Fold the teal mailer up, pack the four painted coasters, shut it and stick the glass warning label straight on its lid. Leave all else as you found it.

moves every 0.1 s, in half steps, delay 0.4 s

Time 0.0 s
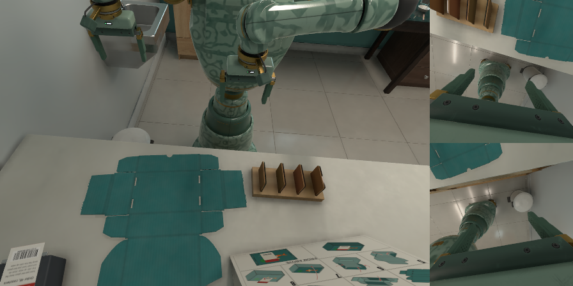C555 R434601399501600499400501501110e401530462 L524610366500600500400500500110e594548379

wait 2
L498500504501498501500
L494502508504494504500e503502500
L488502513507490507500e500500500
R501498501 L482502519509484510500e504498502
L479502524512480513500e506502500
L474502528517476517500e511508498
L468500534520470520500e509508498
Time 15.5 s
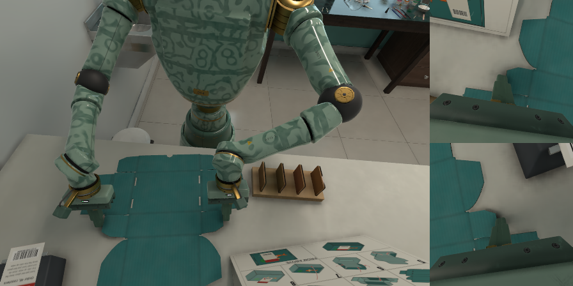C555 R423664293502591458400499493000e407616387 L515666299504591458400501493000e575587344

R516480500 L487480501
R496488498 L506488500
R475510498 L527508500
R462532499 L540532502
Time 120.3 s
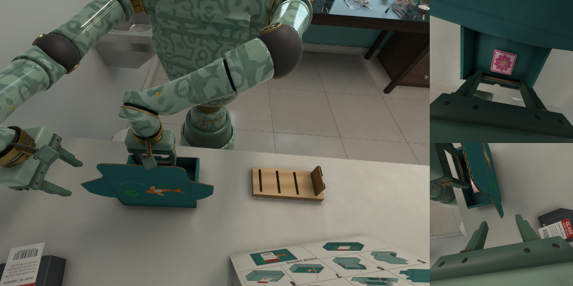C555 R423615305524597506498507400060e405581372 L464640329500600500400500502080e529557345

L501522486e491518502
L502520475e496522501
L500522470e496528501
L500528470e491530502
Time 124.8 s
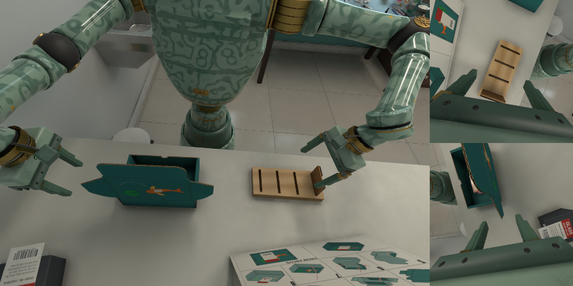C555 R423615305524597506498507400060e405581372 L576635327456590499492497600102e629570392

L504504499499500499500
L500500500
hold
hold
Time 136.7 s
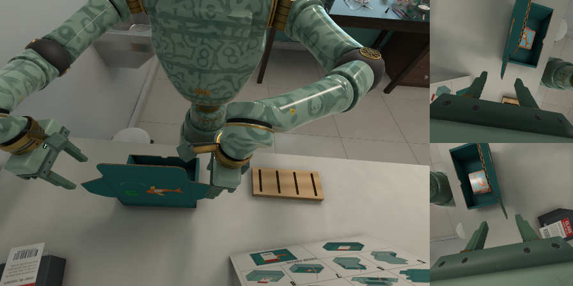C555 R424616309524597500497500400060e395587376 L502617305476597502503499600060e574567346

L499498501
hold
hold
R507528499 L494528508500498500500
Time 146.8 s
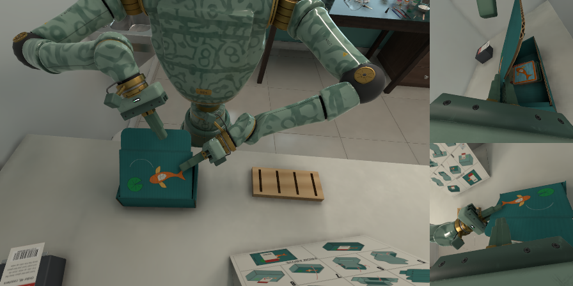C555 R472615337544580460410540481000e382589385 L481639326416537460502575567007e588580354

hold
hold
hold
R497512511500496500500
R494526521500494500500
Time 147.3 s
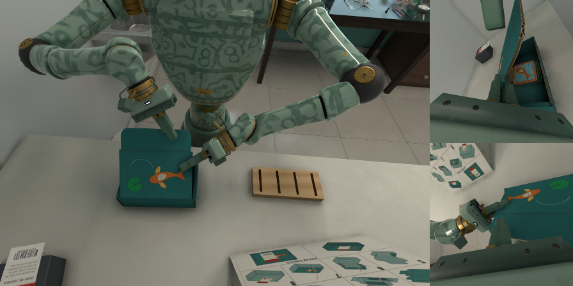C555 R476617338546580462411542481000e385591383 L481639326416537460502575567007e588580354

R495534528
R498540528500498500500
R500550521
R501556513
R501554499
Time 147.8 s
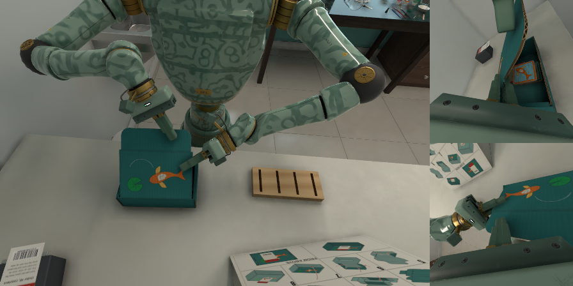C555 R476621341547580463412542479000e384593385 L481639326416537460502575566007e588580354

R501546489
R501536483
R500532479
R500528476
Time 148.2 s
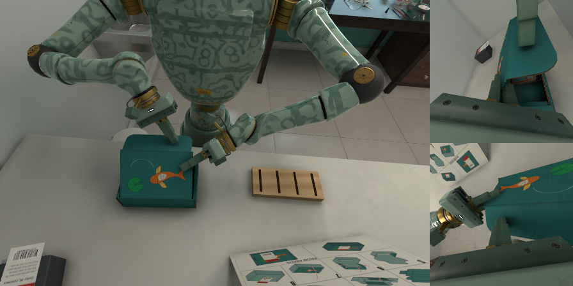C555 R476630343547580463412542478000e382598389 L481640326416538461503575566007e588581354

R500524476 L497492503
R498524489503502503500 L499504511489502502500
R496530504504504507500 L499514520476502503500e501536507
R491534511503506513500 L499520523470502502500e499544508
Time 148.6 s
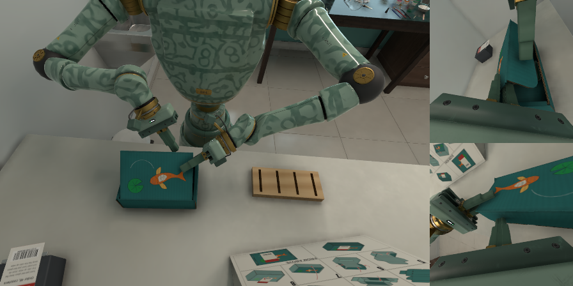C555 R476636339548580463412542478000e384602390 L481639325416537460502575566007e588581354

R488532513503508519500 L500524521469502501500e497546511
R485530513504510523500 L500526518467502499500e495548512
R485526513506510524500 L500528518469502501500e495546512
R487522512506510522500 L500528516470502500500
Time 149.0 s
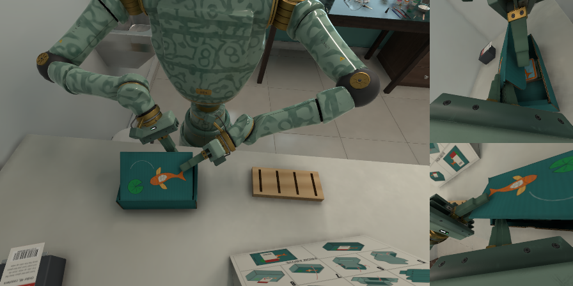C555 R475642338545582464410540481000e385604389 L481641326416532455501582557007e588584354

R489516512507508520500 L500524516473500500500
R491514508515506516500 L501518513484500500500
R494514502518504511500
R496514498514502506500 L501504507
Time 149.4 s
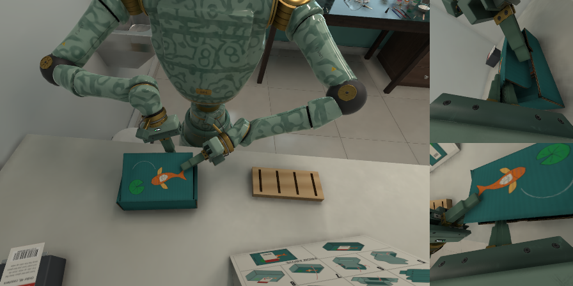C555 R472648342529589465404526488000e388604387 L481646329416520449501594535007e587593356

R497514497
hold
hold
R499510496
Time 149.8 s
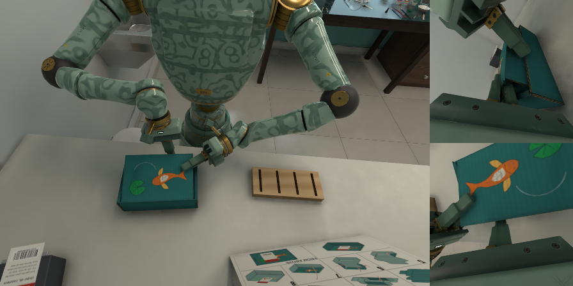C555 R471652343519595474402518493000e392603383 L481648330417515447501597526007e585598358

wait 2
R499508496 L501504507500502500510
R499506496
hold
L504502502
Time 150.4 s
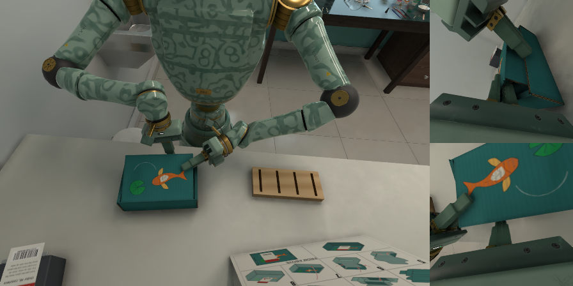C555 R471652343518595475402517493000e393603382 L481648330417515447501597526007e585598358

L523502501
L544502501
L564502500e548482518
L569494500503500500494e554472519
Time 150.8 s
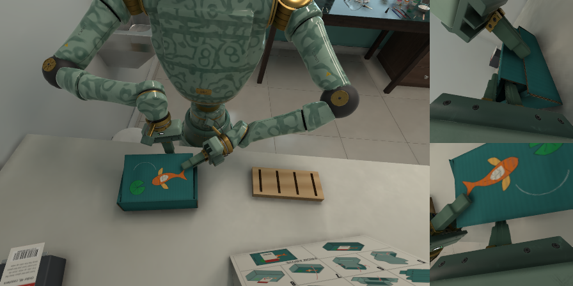C555 R471652343518595475402517493000e393603382 L481648330416515447501597526017e586598358

R500506500 L548468503518498500500e550452512
L514444504537498499496e531436499
L476444503547496499500e498434480
L450462501552496499495e465440464
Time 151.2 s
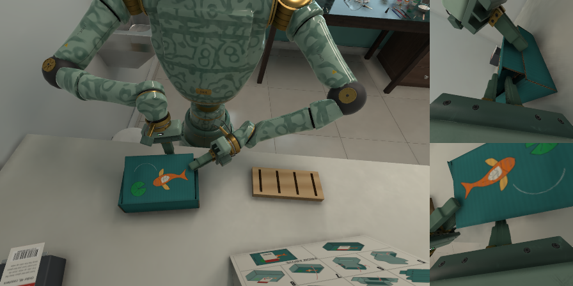C555 R471652343518595475402517493000e393603382 L489648331416515448501597526017e592596361

L435484499550496499500e442456458
R499504501 L435502499541496498500e434472462
R490496509 L458526507524498500500e455504479
R476486518500500500500 L485542516
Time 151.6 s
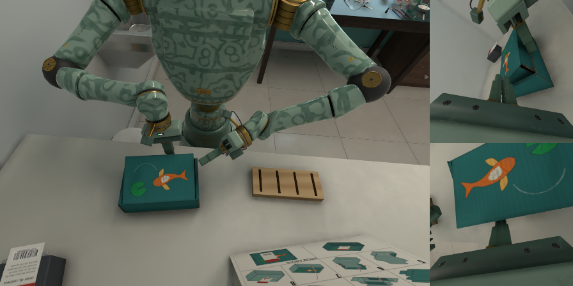C555 R471652343518595474402517494000e393603382 L493639331417527450500588547005e598585360

R450466523497500497500 L500542518
R424446520495498494500 L502534514
R403444508492498491500 L501534513
R396450494491498490500 L501536510
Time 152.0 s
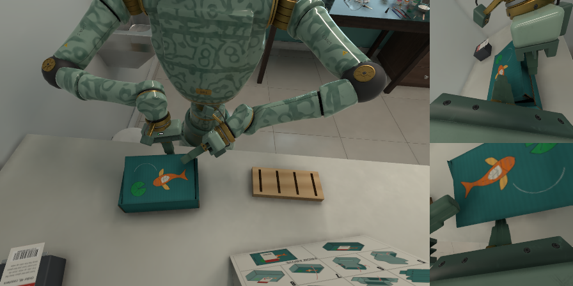C555 R470652344518595475402517493000e392603383 L481640331419540458499571570000e587580353

R408460483492498491500 L501528507
R427472481495498494500 L503518503
R460484488 L501508501
R486494496
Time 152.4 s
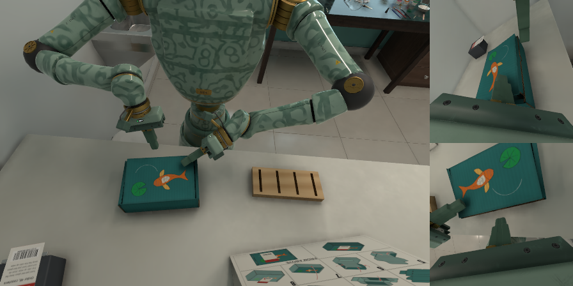C555 R455643347522593471402520492000e377596394 L481648334419540458498571570000e586587354

hold
R500500500
hold
hold
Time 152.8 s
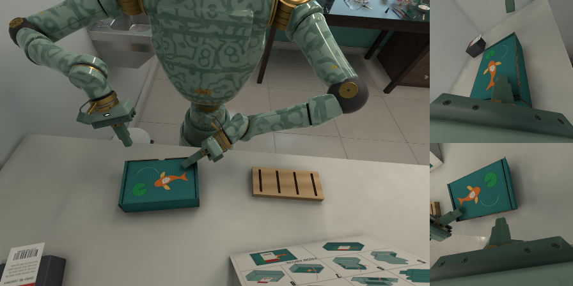C555 R440636344527591467404525489000e367589406 L481651335418540458499571570000e586591355

hold
hold
hold
R501500499
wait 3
R477480483499502499510 L500478500501488499500e492480491
R450462464498504494509 L500452500501480499500e488466487
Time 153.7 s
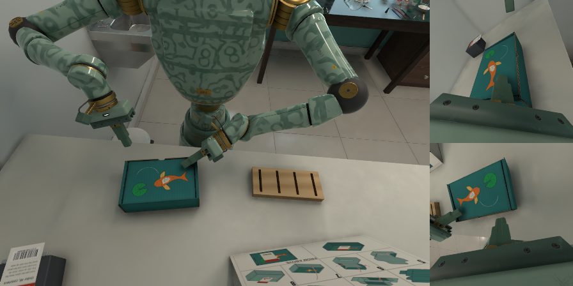C555 R439636344527591467404524489000e367589406 L481651335418540458498571570000e586591355

R430464442491518478500 L505430506500486500500e502454490
R420478424484532464506 L513428512
R423490419479540455500 L511452509
R428494422476544449505
R432498427475546447500 L500498500499500499500
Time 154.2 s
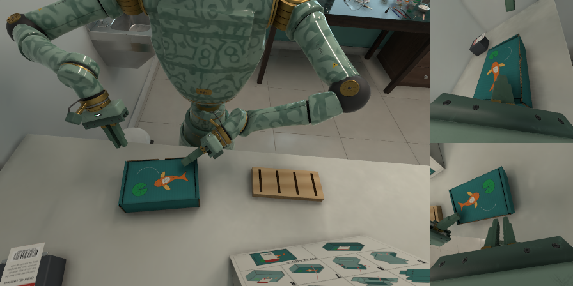C555 R435632340528590466404526491008e366587408 L481647335422540452493571570000e585587354

R436500431475546450505
R442502431475546450500 L499498501500500500500
R445506432476546449505
R443508427475546447500 L500500500
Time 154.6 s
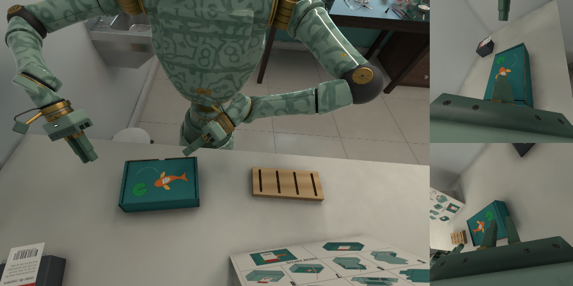C555 R419629323542573446417555510019e362587418 L483637336423540451492571570000e587581354

R441512421475546450505
R437520411475544450500
R435530408477542453500
R446544425485532468500
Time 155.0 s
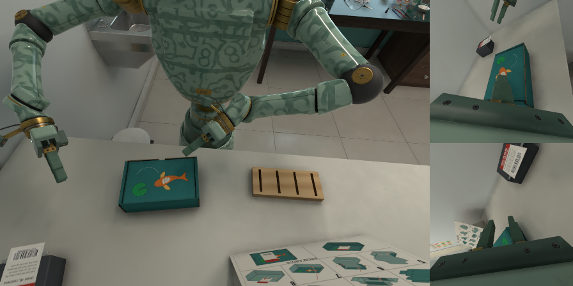C555 R406629308543545422449583520029e363592420 L482637336423541450492571570000e587580354

R469544444493518483500
R490530471496508493500
R499512490497504497503
hold
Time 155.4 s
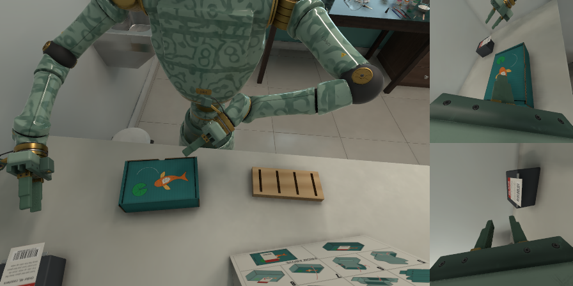C555 R392633290527517405488598515034e377614414 L482637336423541450492571570000e587581354

hold
hold
hold
hold
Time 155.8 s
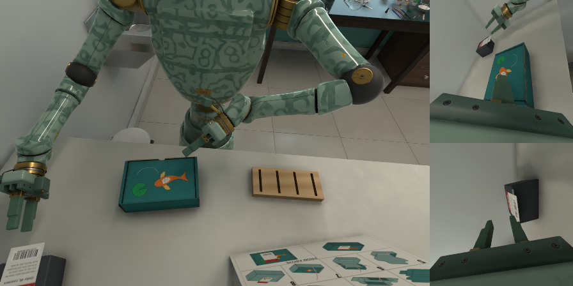C555 R388639282521512403497599511037e389623407 L482637336423541450492571570000e587581354

R499528493500502500500
R500554484500506500500
R506552471
R507534462500502500485
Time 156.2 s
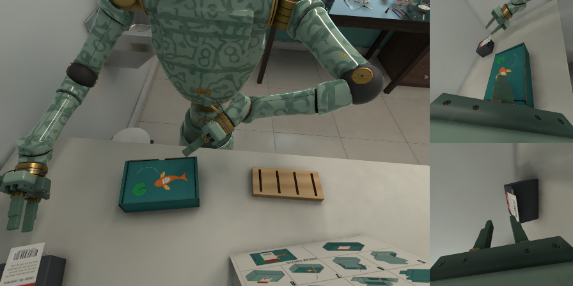C555 R388639282520512403498599511037e389624407 L482637336423541450492571570000e587581354

R507516462
R506508471
R504500486
R502500496
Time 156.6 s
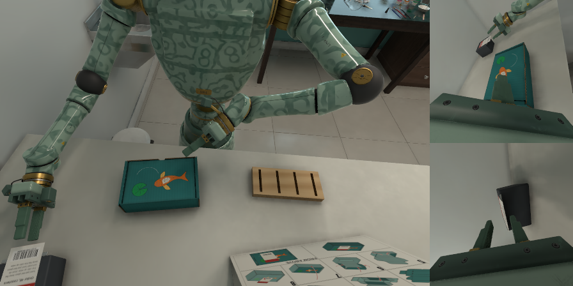C555 R388648277518511402498599511037e398626401 L482637336423541450492571570000e587581354

hold
R500498500500500500478
hold
hold
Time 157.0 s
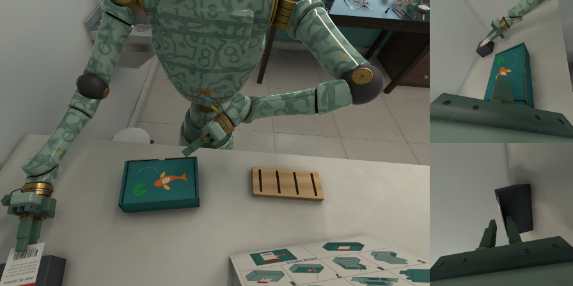C555 R389650272518512402498599511022e403623392 L482637336423541450492571570000e587581354

hold
hold
hold
hold
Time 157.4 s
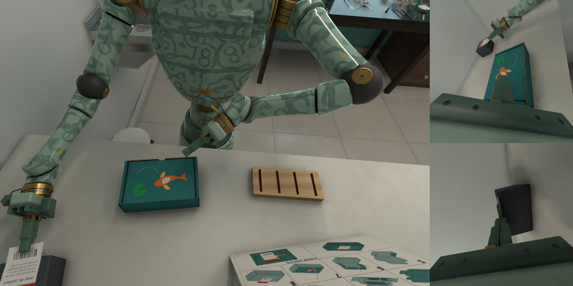C555 R389650272518512402498599512000e403623392 L482637336423541450492571570000e587581354

hold
R499476501 L500494494504498496500
R499448501 L501488489509494492500
R500422500501500501500 L501486486513492488500
R504410499 L501490486515492487500
R515430502500500500500e438464520 L501492489512494489500
R528462505e455472516 L501496492509496492500
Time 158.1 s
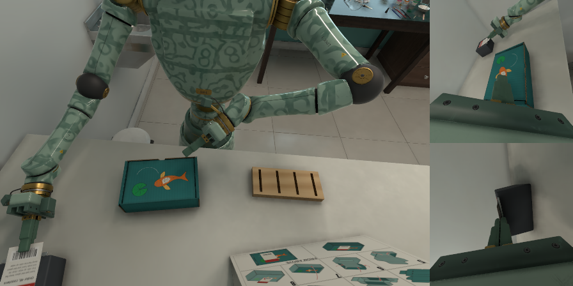C555 R389648272518512402498599512000e402623392 L482636336424542451492570571000e587579353

R535478506500500500500e464472511 L500496494507496493500
R539476505 L500496497506496495500
R542474508497498500500 L500496497506496495500
R548482521499500499500e452420491 L500498494507496493500
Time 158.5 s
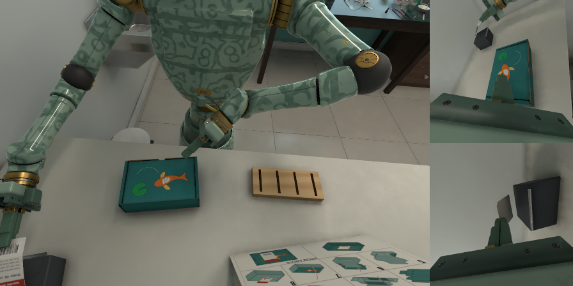C555 R390632272517512402498599512000e390618398 L483634333430552451494563577000e583570351

R564492536 L501498492510494491500
R572500545503504500500 L502496490512494489500
R590500556 L501498489513494488500
R599502567501502501500 L501500489515492487500
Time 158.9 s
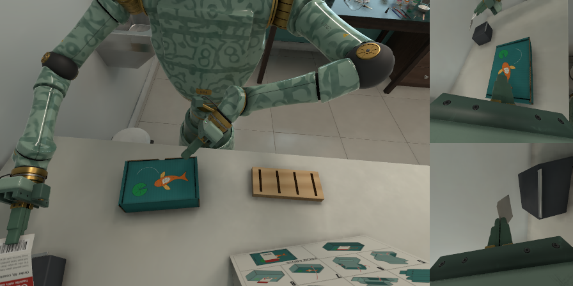C555 R399627273518511402498599511000e381607398 L483634331434558452494560580000e580565350

R600504577 L499500487516490485500
R599506581500502500500 L501502489516492485500
R594508585 L501502486516492485500
R592510589499502501500 L502504485515490484500e460460506
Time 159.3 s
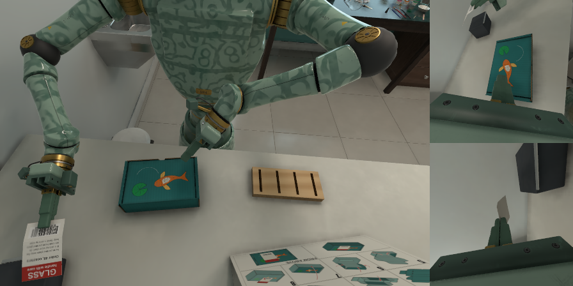C555 R414626282516512402499599511000e374596398 L483633329440566455494553585000e575557350

R588514593 L501504486515490484500e464474505
R582518596497502500500 L501506489516492485500e469482504
R578524597 L501510486516492485500e470488502
R571530595499502499500 L500510484515490487500e470498500
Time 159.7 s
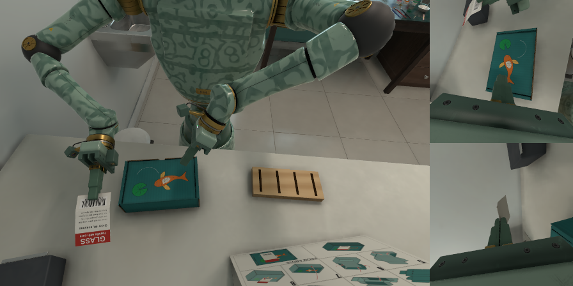C555 R434627300514513402499599513000e374598399 L483634326450577460493543590000e566546350

R555538574 L499510487513492488500e482506497
R535540549 L501508492510494491500e489510497
R518526524 L500506494
R507508507
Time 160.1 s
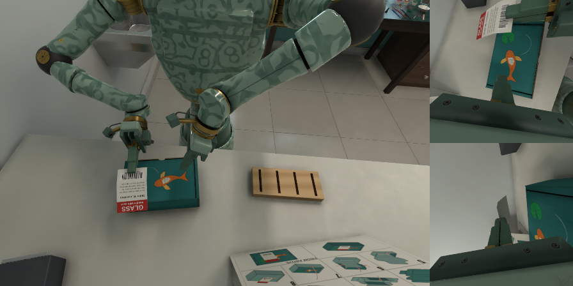C555 R451632320512513402498599512000e379608401 L483635323462586466491533594000e559542351

hold
hold
hold
hold
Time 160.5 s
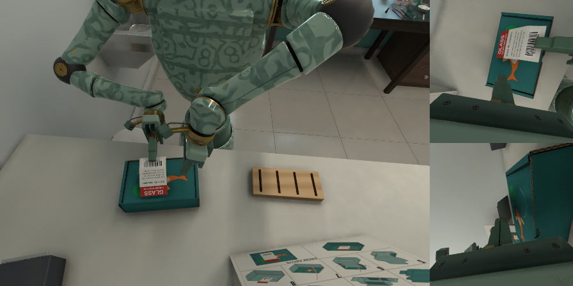C555 R459639331511512401499599512000e384617404 L483637321469591472489526596000e556544350

hold
hold
hold
L503498500
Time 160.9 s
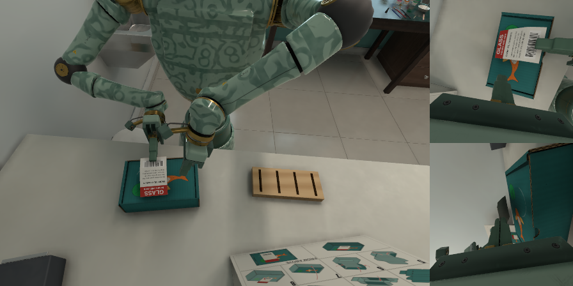C555 R459640331511512401499599512000e384617404 L483637320469591472489526596000e556544350

hold
hold
hold
R496516498500502500500 L478504493506500500500e496530490
R495530497500504500500 L454508482510500502500e481554485
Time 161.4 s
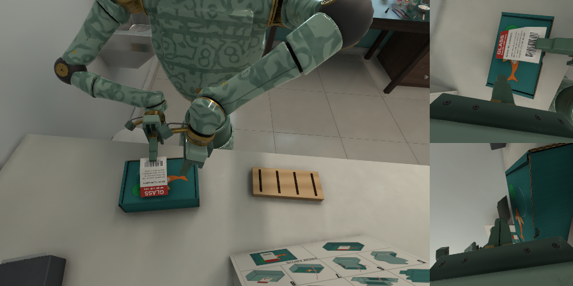C555 R459640331511512401499599512000e384617404 L483637320469591471489526596000e556544350

R496534498 L438516472515500502500
R497528503 L431522470518500503500
R499524508e506506500 L429532472521500503500
R499522511 L436540476518500503500
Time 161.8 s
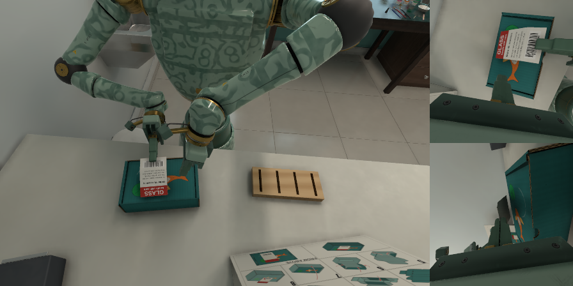C555 R459641331511512401499599512000e384617404 L482637320469591473489525596000e556546350

R500512506 L453542486514500504500
L469538492508500503500
L486532496504500502500
L496526498
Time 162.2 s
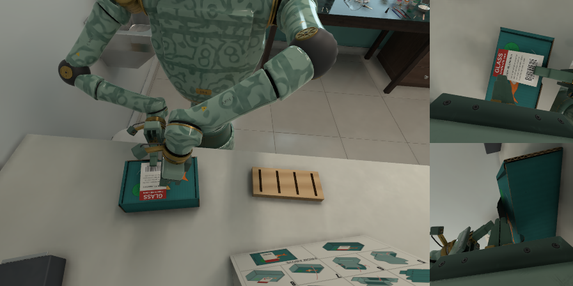C555 R458647332509512401499599512000e386619405 L468643314468594486489511599000e546561347

L500516500
hold
hold
hold
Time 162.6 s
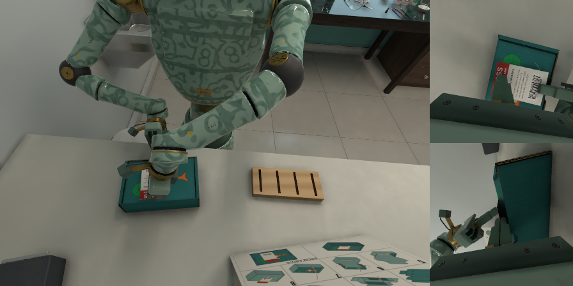C555 R458649332509512401499599512000e386619405 L460651311466594494489503599000e537574349

hold
hold
hold
R500492500500500500512
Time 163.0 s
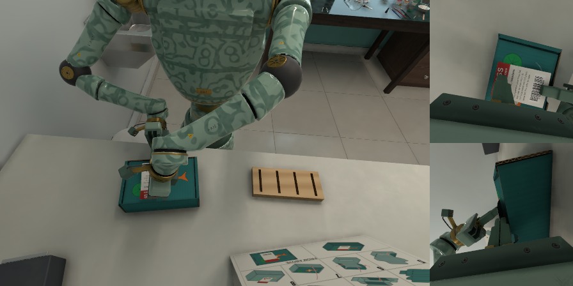C555 R458649332509512401499599512000e386619405 L460652311466594493489503599000e537575349

R500486500500500500516
L500506500
R500500503
R497500518
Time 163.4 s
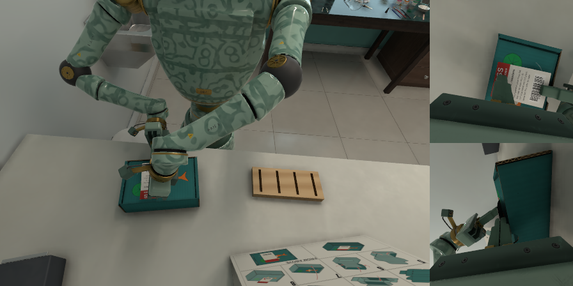C555 R458649332509512401499599512000e386619405 L460652311466594493489503599000e537575349

R494498535500500500508
R482496543
R471496542
R465504523
